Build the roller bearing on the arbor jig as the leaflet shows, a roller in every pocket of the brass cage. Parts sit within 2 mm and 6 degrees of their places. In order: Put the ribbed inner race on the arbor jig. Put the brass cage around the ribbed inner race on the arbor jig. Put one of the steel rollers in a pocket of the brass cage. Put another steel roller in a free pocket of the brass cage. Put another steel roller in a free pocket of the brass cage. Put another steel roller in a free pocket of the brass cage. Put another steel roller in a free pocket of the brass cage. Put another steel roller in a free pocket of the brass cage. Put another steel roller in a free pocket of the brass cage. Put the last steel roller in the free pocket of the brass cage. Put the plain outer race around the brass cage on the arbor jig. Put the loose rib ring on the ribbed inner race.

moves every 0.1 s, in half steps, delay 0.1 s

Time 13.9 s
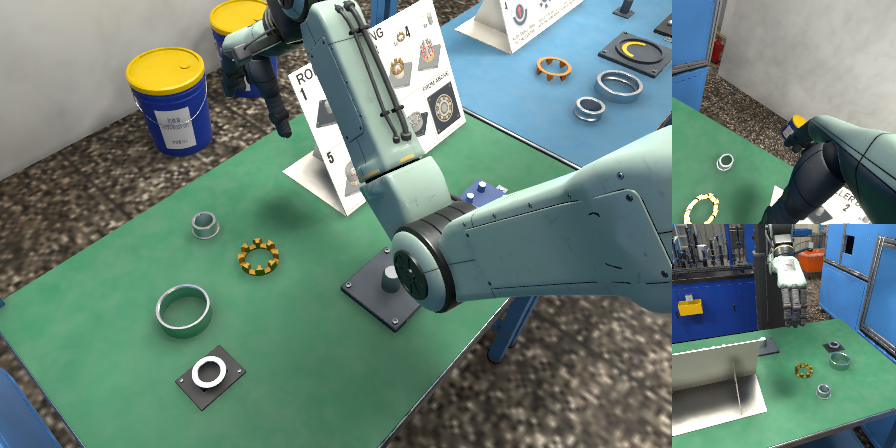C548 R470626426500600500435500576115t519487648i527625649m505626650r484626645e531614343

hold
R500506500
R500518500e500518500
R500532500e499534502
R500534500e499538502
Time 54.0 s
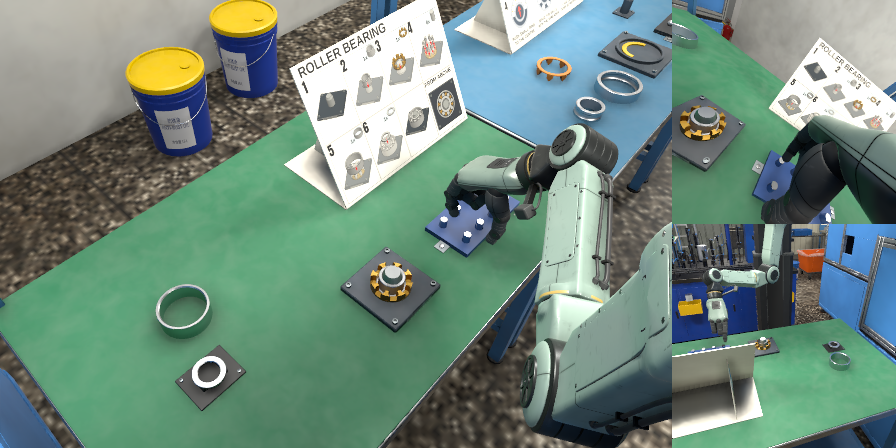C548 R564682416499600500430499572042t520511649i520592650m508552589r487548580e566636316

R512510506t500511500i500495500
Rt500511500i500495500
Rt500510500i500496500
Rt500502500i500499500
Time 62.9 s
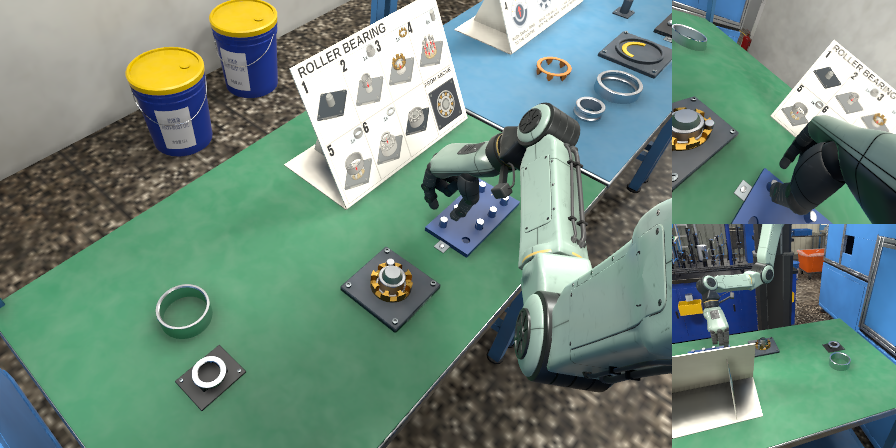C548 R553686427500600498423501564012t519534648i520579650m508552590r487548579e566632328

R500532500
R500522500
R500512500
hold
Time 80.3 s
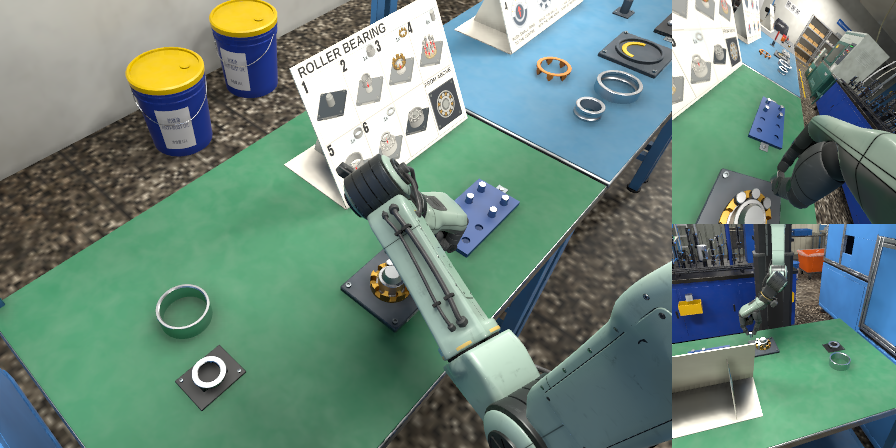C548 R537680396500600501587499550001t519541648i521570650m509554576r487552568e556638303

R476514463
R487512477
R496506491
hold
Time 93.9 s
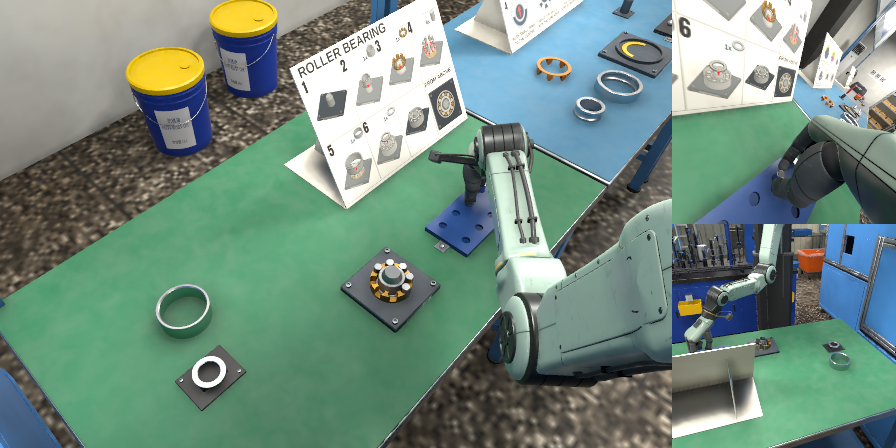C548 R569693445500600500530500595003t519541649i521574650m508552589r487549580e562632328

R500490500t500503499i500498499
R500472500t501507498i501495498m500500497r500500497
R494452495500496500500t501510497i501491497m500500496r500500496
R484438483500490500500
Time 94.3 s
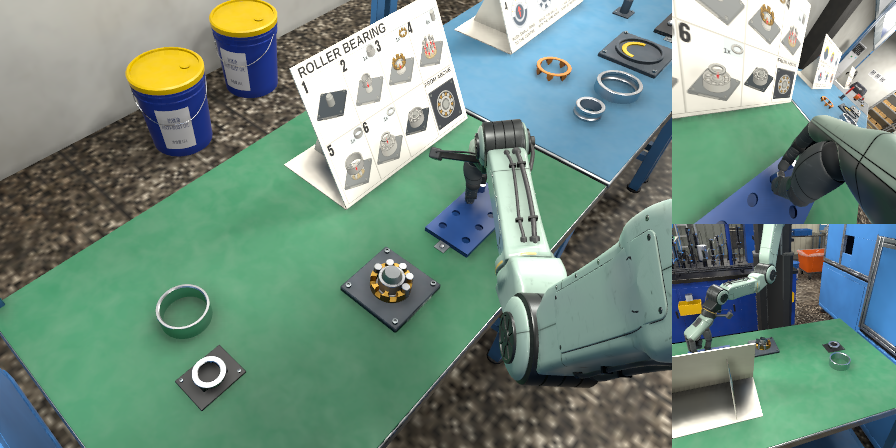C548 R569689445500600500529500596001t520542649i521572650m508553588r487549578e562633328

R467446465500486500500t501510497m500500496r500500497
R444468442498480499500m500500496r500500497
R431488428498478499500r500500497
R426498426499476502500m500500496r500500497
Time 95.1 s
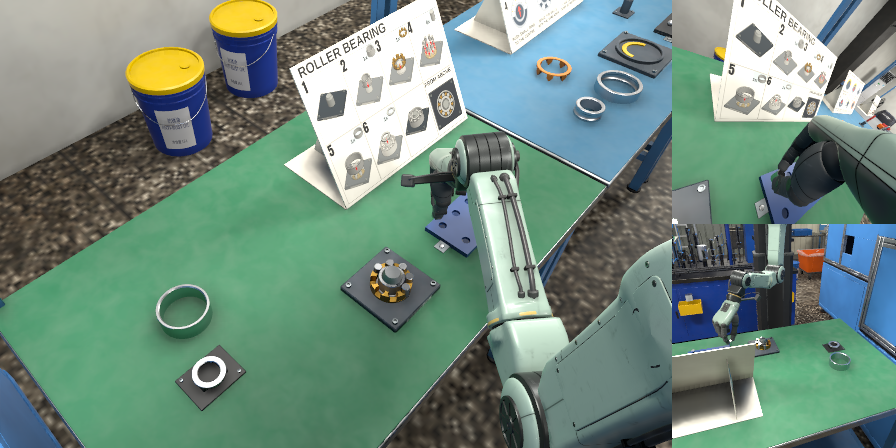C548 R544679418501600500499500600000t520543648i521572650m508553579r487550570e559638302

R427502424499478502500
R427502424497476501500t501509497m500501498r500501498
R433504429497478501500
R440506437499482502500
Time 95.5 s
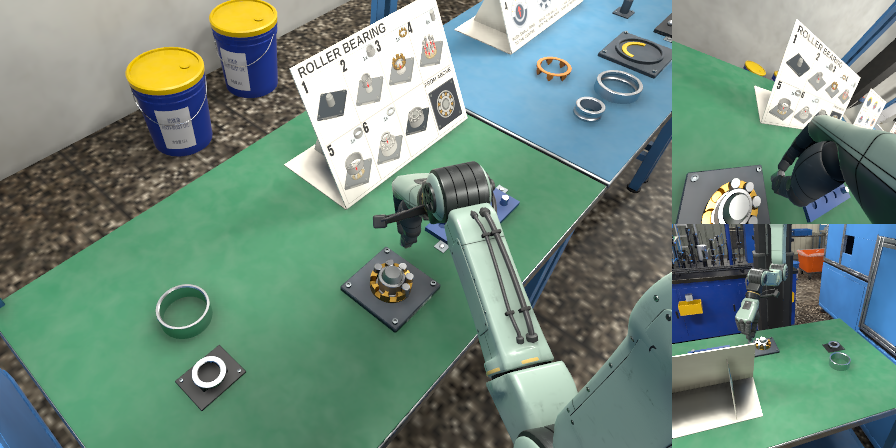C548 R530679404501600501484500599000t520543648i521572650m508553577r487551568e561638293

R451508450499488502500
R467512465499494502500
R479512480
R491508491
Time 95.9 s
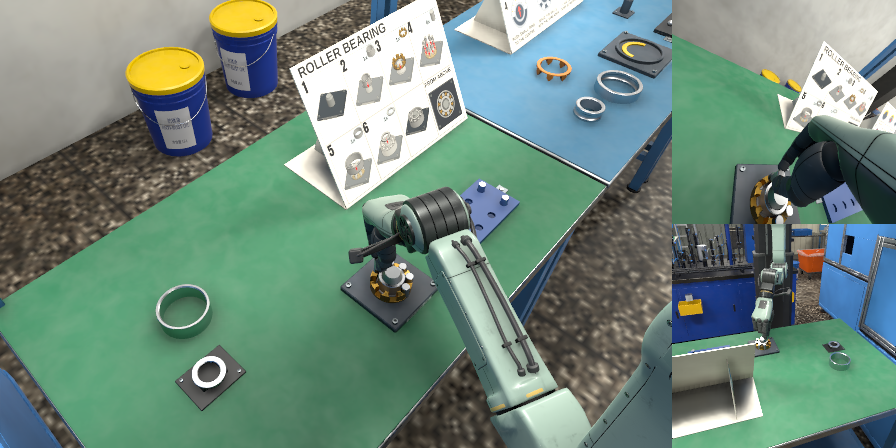C548 R519681393501600501475499597001t520543648i521572650m508554576r487551568e564638286

hold
R500500500
hold
hold
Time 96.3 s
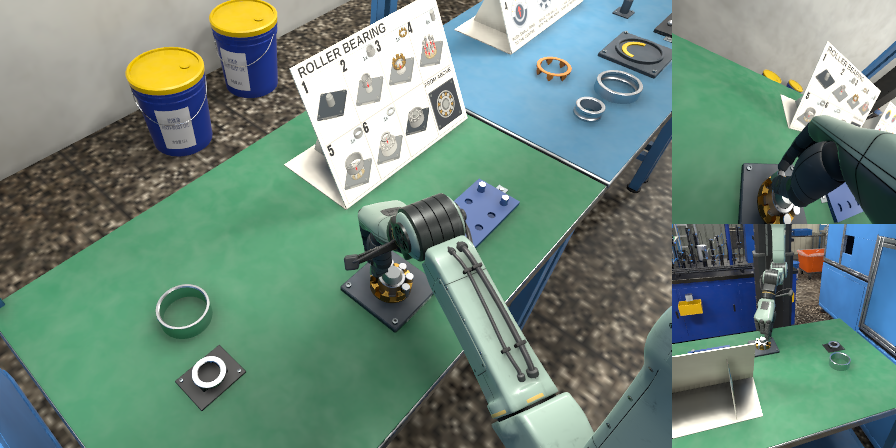C548 R518682392500600500475500597001t520543648i521572650m508554576r487551568e565637286

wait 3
R496506498500500491500
R492512498499500484500
R492514498499500488500
R498514499
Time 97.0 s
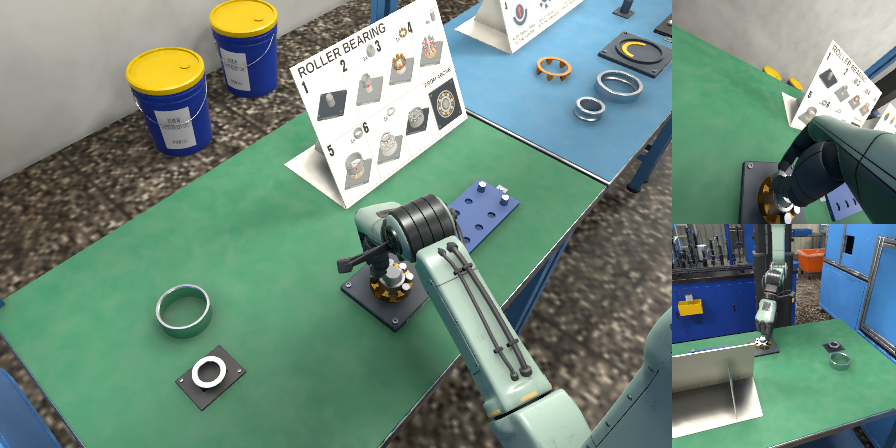C548 R517684391507600500475502597001t520543648i521572650m508554576r487551568e564638288

R504512500
R507508499
R504508500
R502510501
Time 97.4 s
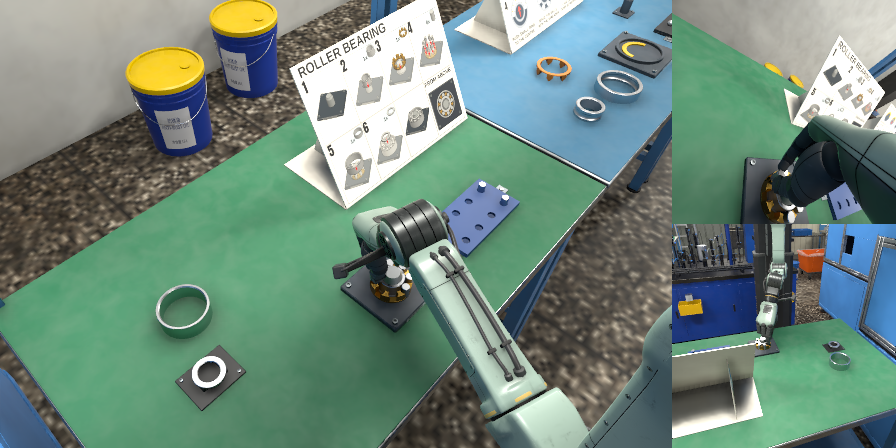C548 R518686391508600500475502597001t520543648i521572650m508554576r487551568e564638287

R500512500
R500512500
hold
hold
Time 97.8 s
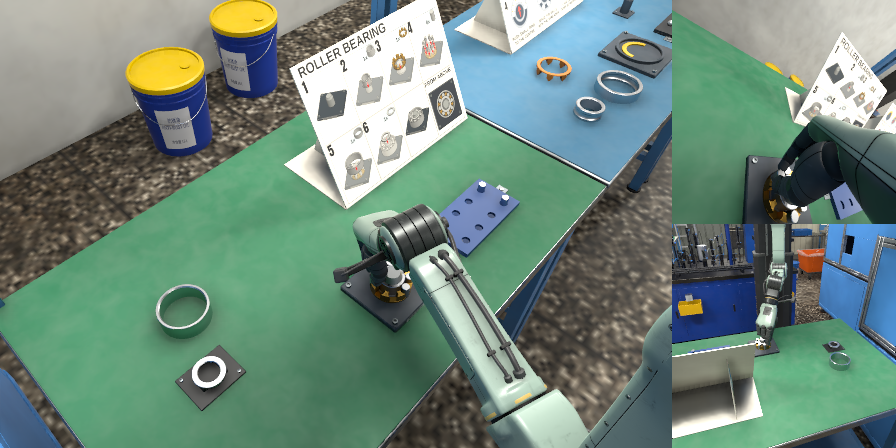C548 R518689391508600500475502597001t520543648i521572650m508554576r487551568e564638287

hold
R500500500t500504499i501495499
R500502500t500501500i500499500
Rt500499500i500501500
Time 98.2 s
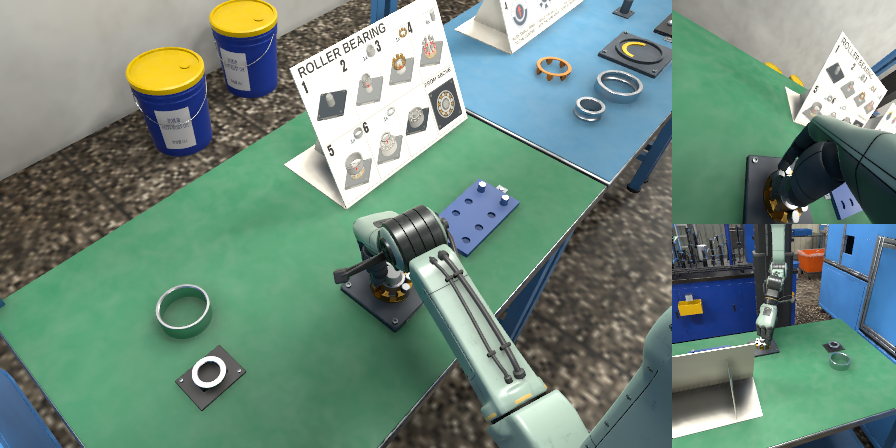C548 R518689392508600500475502597001t520543648i521572650m508554576r487551568e565638287

R500502500
Rt500499500i500501500
R500496500t500499500i500501500
R500478500t500495500i499505500m500500501r500500501
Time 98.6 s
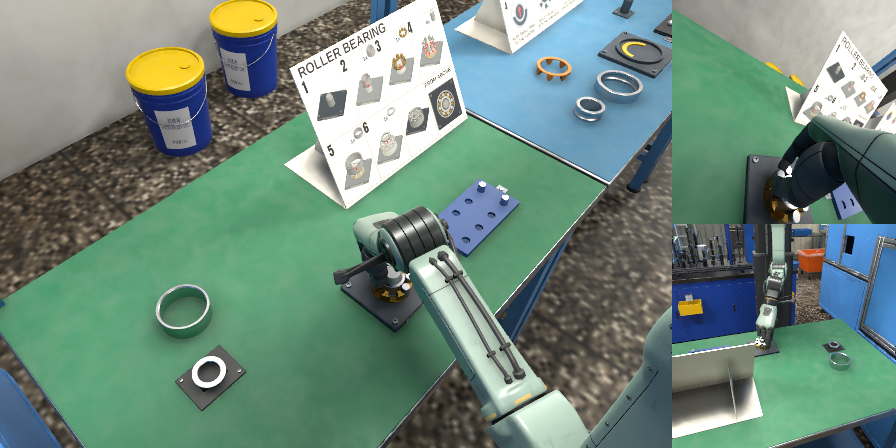C548 R518689392508600500475502597003t520541648i521574650m508554576r487551568e565638287

R505462503t500493500i499505500m500500502r500498506
R527460521500498500500m500499508r500497508
R551468540499496502500i500501500m500499505r500498508
R567484553499494502500m500499509r500500506
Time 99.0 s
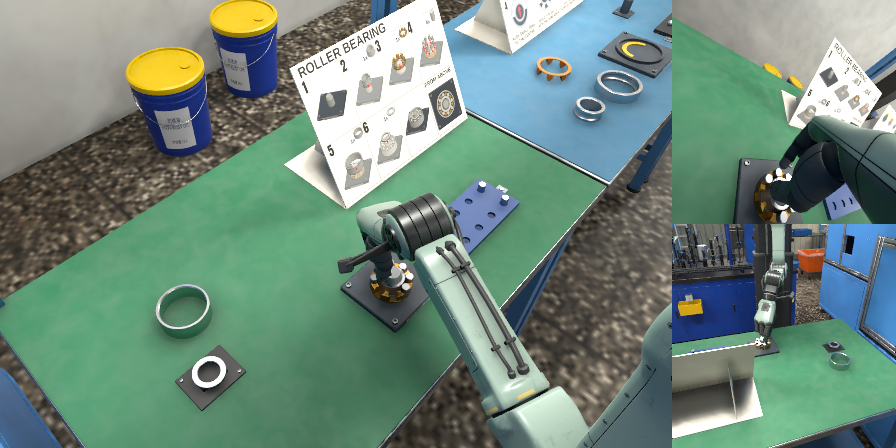C548 R521683393508600500475502597012t519535649i520579650m508553579r487549573e564638288

R577496560499494502500t500499500
R584500564501494503500m500500506r500500502
R586500565501494503500r500500501
R586502565500494500500m500500502r500500501
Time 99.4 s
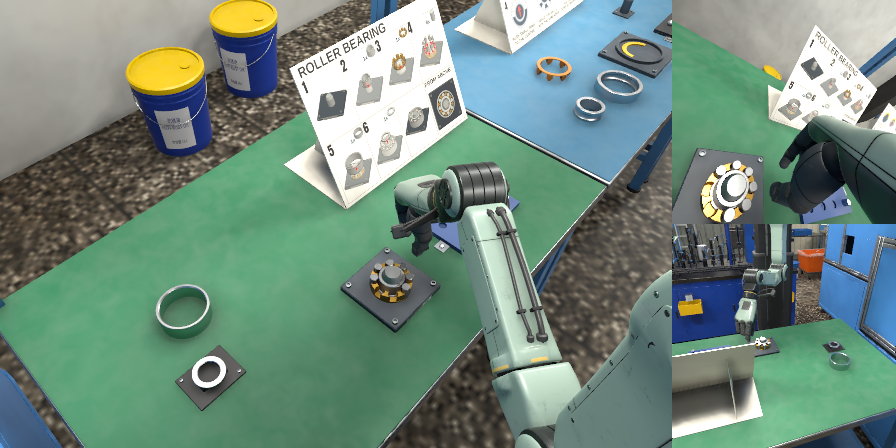C548 R540681408505600500469501595012t519534648i521579650m508552588r487548579e560638298

R586502565500494500500
R586500565501494503500
R586500565501494503500
R586500565500494500500
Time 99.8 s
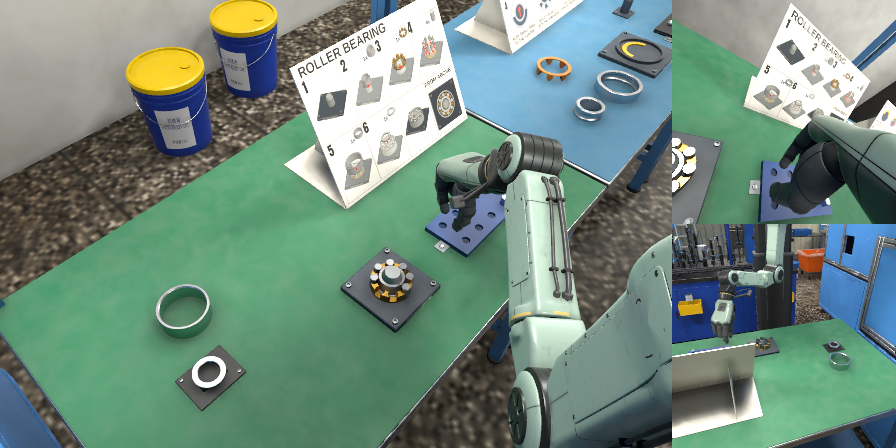C548 R559681423502600500464501593012t519534648i521579650m508552589r487549579e563636314

R586500565500494500500
R583500561501494503500
R578502558501494503500
R565516549502496501500
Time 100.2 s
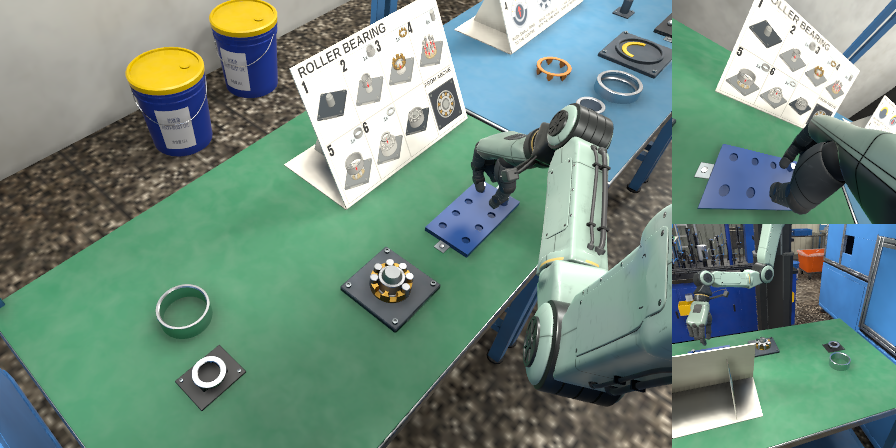C548 R576681435501600500460501592012t519534648i521579650m508552589r487549580e569632327

R549530536500498500500
R528540519501498498500
R510542507
R500536500
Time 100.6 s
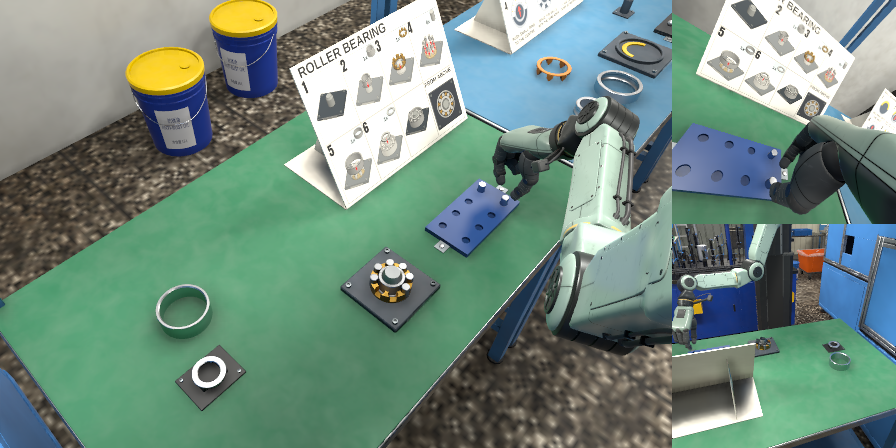C548 R587689444500600499457501590012t519534648i521579650m508552589r487549580e576627338

R498526499
R498514499
hold
hold
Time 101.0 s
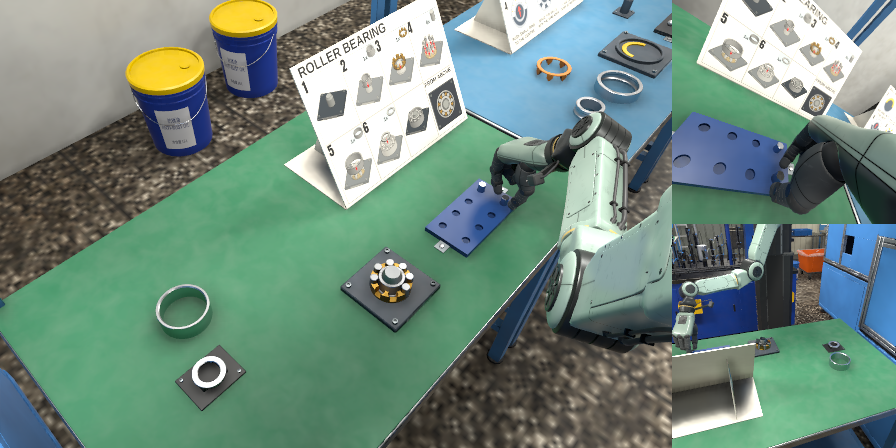C548 R587693444500600500457500590012t519534648i521579650m508552589r487549580e576627338

Rt500501500i500498500
Rt500504500i500495500
hold
Rt500504500i500495500
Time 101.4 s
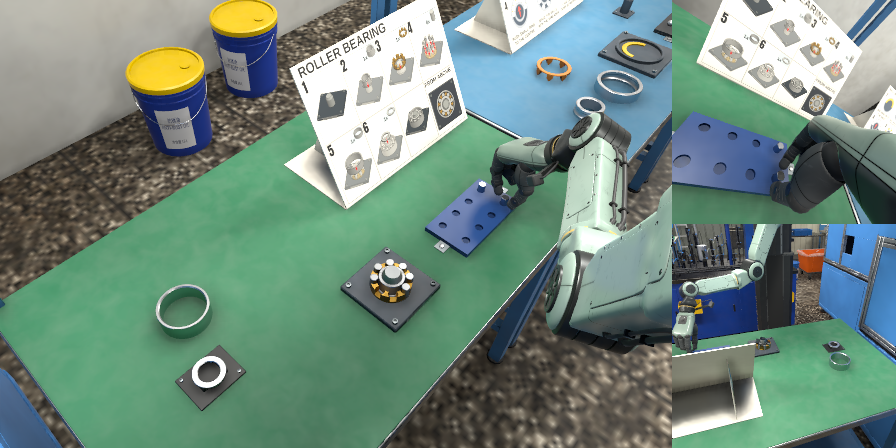C548 R587693444500600500457500590009t519536648i521576650m508552589r487549580e576627338

Rt500504500i501495500
Ri501495500
Rt500504500i501494500
Rt500501500i500498500
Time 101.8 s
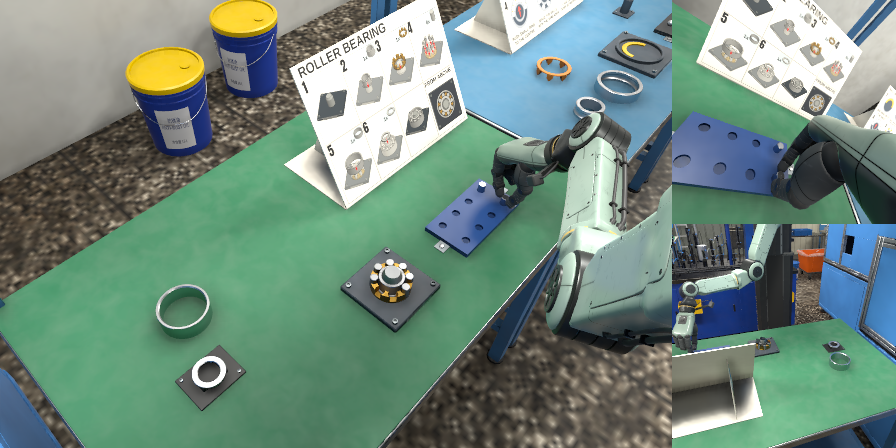C548 R587693444500600500457500590003t520539649i522571651m508552589r487549580e576627338

Rt500504499i500495498m500500499r500500499
Rt501508497i501492496m500500496r500500496
Rt501510497i502490497
R500482500t501511497m500500496r500500496
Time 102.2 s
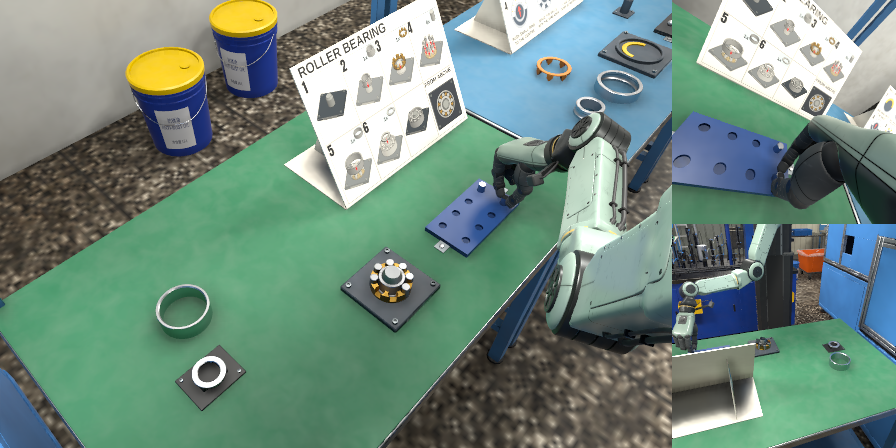C548 R587693444500600500457500590002t520540648i522569650m508552587r487549577e576627338

R498462499m500500496r500500497
R488444489500496500500i501490497m500500496r500500497
R473436477499490502500t501509497m500500496r500500497
R451454456499484502500m500500496r500501497
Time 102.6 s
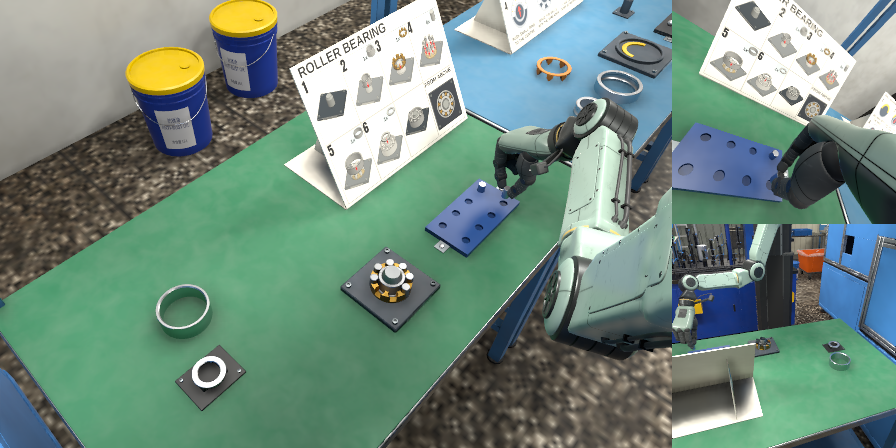C548 R585684442500600500455500589001t519541648i522570650m508552582r487549573e575628336

R430480439500480500500
R420494432498478499500m500500496r500501497
R418500428497476501500
R418502428499476502500
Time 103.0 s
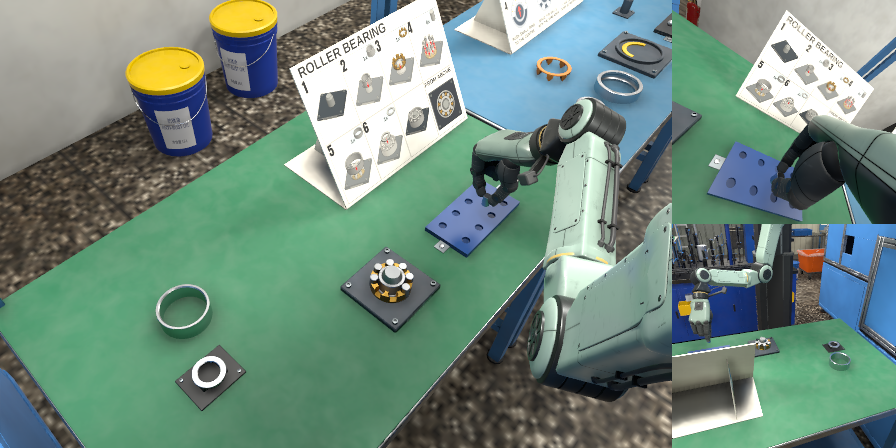C548 R570679429501600501442500582001t519540648i521569650m508553578r487550570e569633326

R420502429499478502500m500502499r500501498
R419502431497478501500
R417504430497478501500
R420502429499478502500
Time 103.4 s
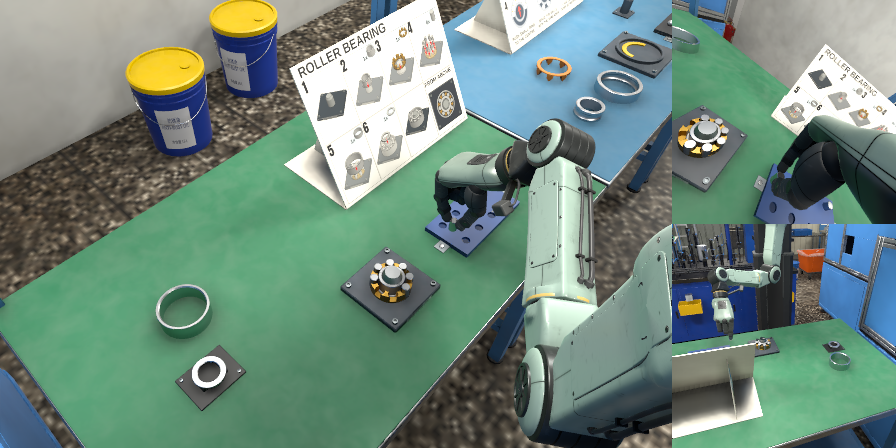C548 R552679413501600501429500571002t519541648i521569650m508554576r487551567e564636313

R420502429499478502500
R420502429499478502500
R420502432498478504500
R428502438498480504500
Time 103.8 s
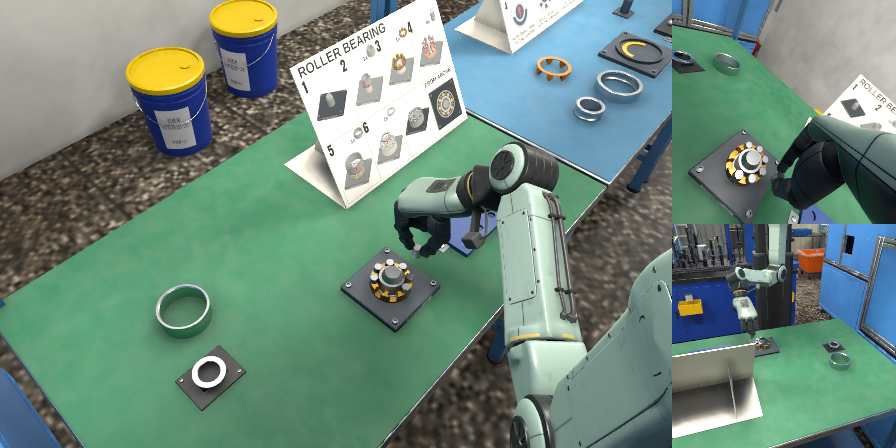C548 R534680398501600501419500558002t519541648i521569650m508554576r487551567e561638301

R438504445499484502500
R454510458
R469514473
R484508487
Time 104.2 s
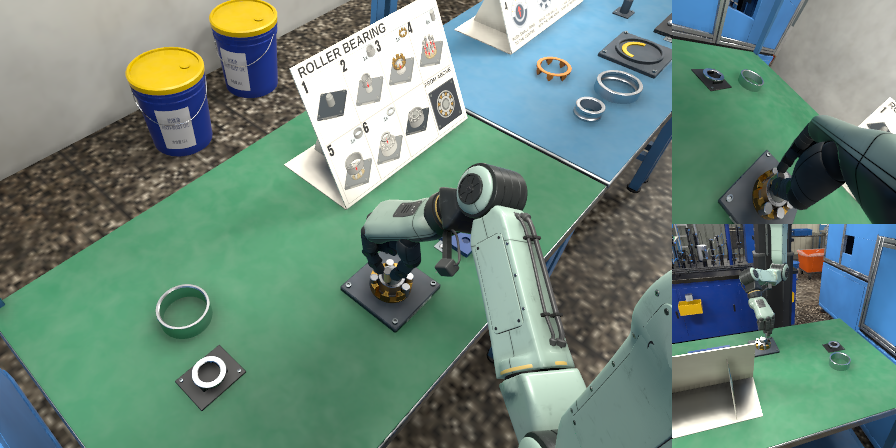C548 R522681387501600501414500550002t519541648i521569650m508554576r487551567e561638292

R496504495
R500500500499498502500
hold
hold
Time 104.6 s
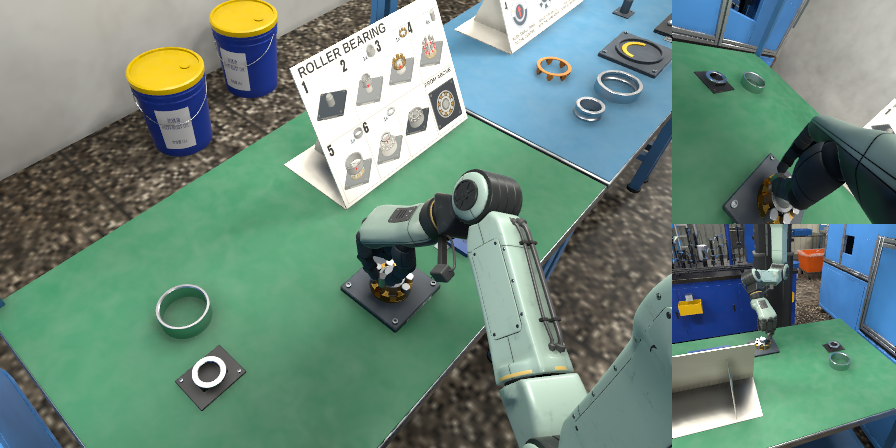C548 R521682386500600500413500550002t519541648i521569650m508554576r487551567e561638291

hold
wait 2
R495506497505500494500
R492514494513500489500
R494514495509500491500
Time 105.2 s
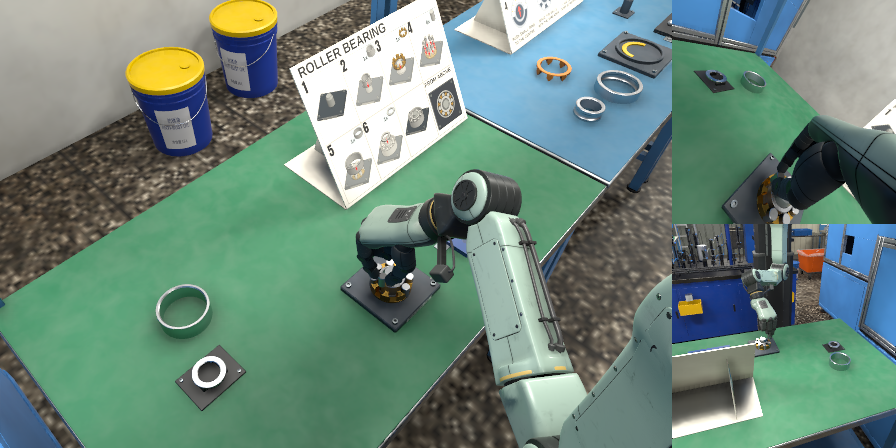C548 R520683386502600502413501550002t519541648i521569650m508554576r487551567e561638290

R498512499
R503512504
R504510505
R504510502
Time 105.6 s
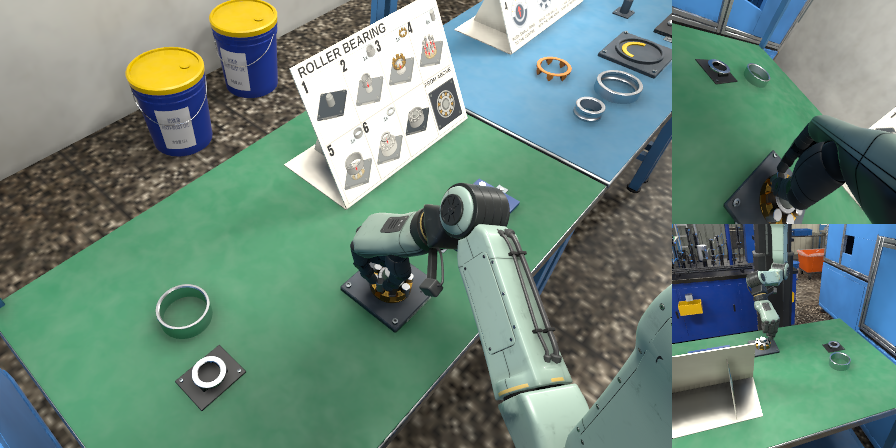C548 R520686386506600505413502550002t519541648i521569650m508554576r487551567e562638288

R502510501
R500510500
R500512500
hold
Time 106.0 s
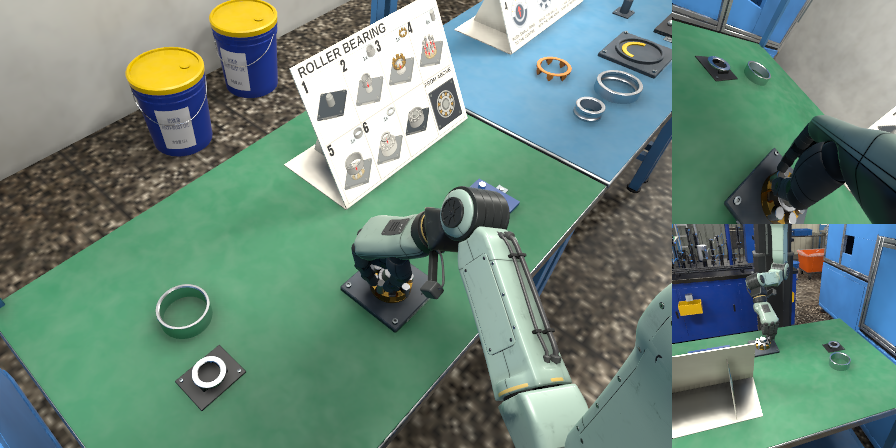C548 R520688386505600506413502550002t519541648i521569650m508554576r487551567e562638288

hold
Rt502509498r500501500
hold
R500500500t501507498i501492497
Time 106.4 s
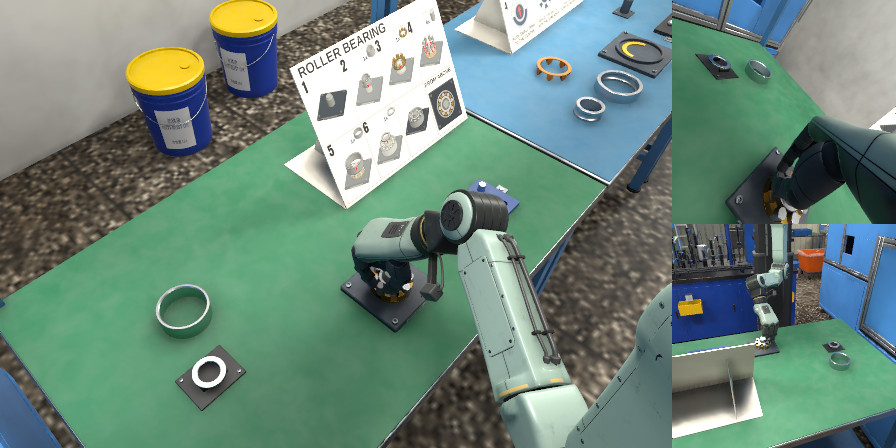C548 R520689386505600505413502550002t519541648i521569650m508554576r487551567e562638288

Rt500503499i500498499
R500502500t499500500i500501500r500499500
hold
R500502500t500499500i500501500
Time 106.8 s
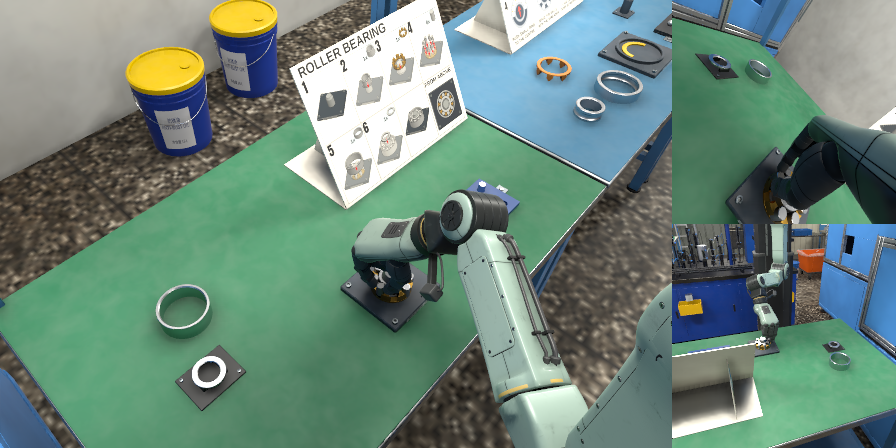C548 R520689386505600505413502550003t520540648i521570650m508554576r487552567e562638288

hold
R500496500t500497500i499503500
R500478500t500493500i499508500m500499503r500499504
R504462505t500494500m500499504r500499506
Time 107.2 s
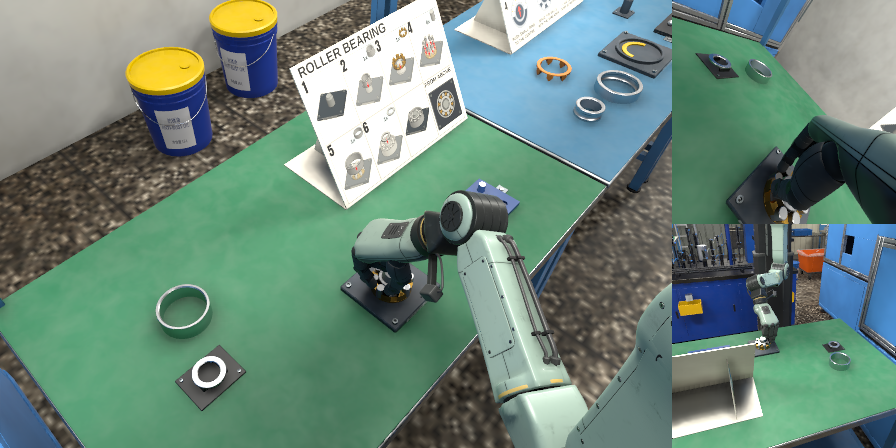C548 R520689386505600506413502550005t519538648i521572650m508554576r487551567e562638288

R522460527500502500500t500497500m500498509r500499506
R541468551m500500506r500499507
R556484570497502501500m499501505r500499506
R567498580497502501500m499500503r500499505
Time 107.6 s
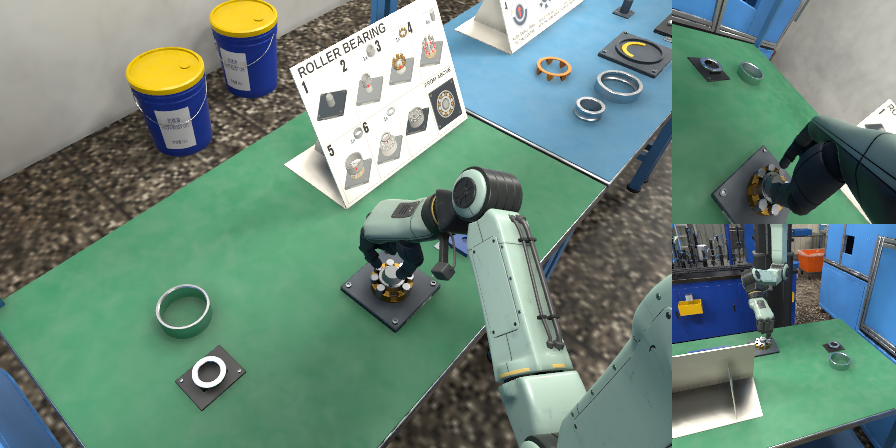C548 R525681392505600506414501550014t519533648i520579650m508552584r487549574e561638294

R571500584497502501500m500500503
R570500583497504501500
R569500583499504502500m500500502
R569500583499502502500m500500502
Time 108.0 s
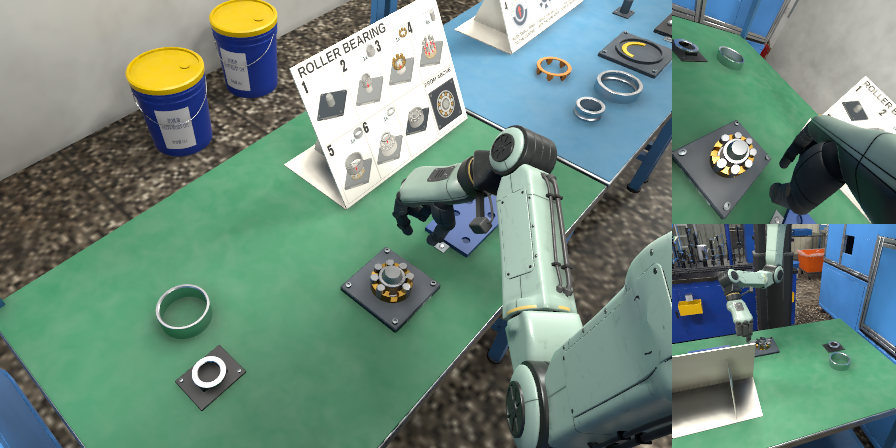C548 R541681410503600503415501552014t519533648i521579650m508553587r487548579e562637312

R569500583497502501500
R569500583500504500500
R569500583500504500500
R569500581
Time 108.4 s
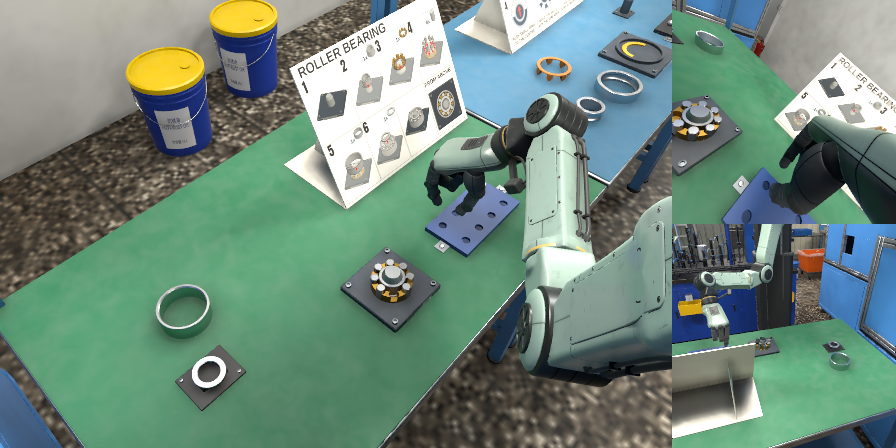C548 R558681431501600501416500554014t519533648i520579650m508553589r487548579e570629337

R566500577500502500500
R562502572499504502500
R548512559
R537524546
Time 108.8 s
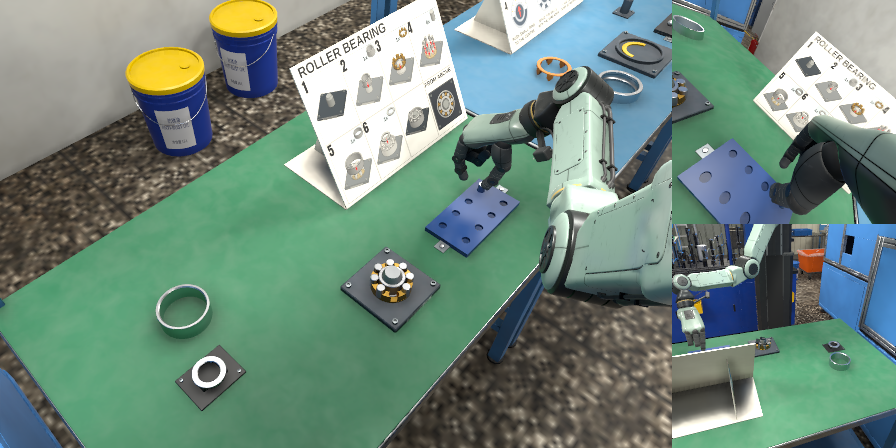C548 R572682448500600499417500555014t519533648i520579650m508553589r487548579e578617354

R524534528501502498500
R511540513
R503540504
R500530500
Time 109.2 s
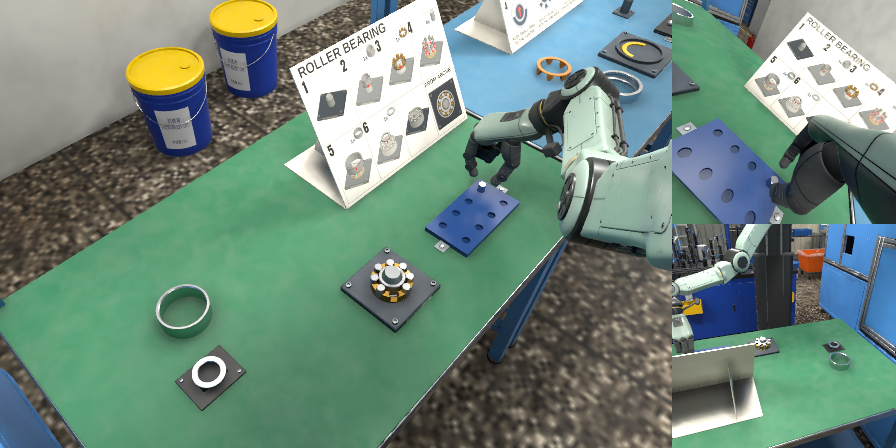C548 R577689453500600499417500556014t519533648i521579650m508553589r487548579e581611361

R498518499
hold
hold
hold
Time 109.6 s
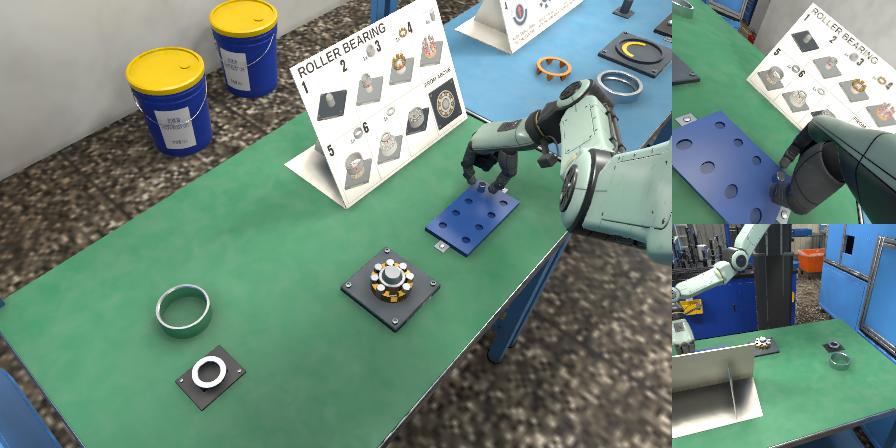C548 R577693453500600500417500556014t519533648i521579650m508553589r487548579e581610362

Rt500502500i500497500
Rt500505500i500494500
Ri500494500
Rt500504500i501493500
